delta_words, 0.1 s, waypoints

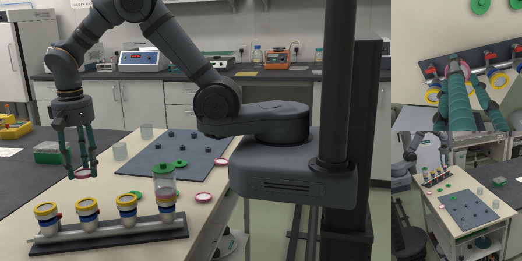R -325 401 936, 1 100 0, 80 -1 60, 52. Base. Camera 564, -2 31 95, 100 6 0

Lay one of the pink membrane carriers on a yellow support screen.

R left 31 up 5 near 42 ccw 1 tipleft 1 close 8 B500500500
